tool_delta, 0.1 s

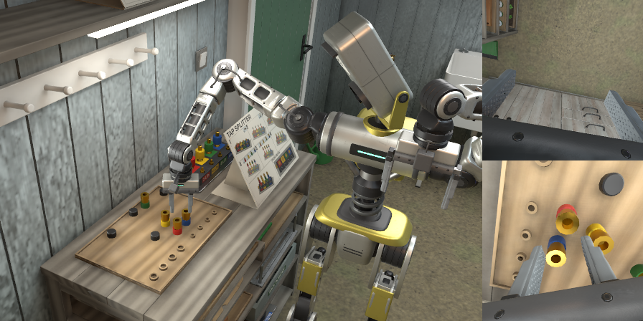R -139 947 1280, 0 100 0, -100 0 -8, 45. L 386 546 825, 0 100 0, 90 0 -44, 110. Base. Camera 1857, 3 51 86, 100 -6 0

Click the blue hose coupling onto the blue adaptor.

R500500500 B491500500
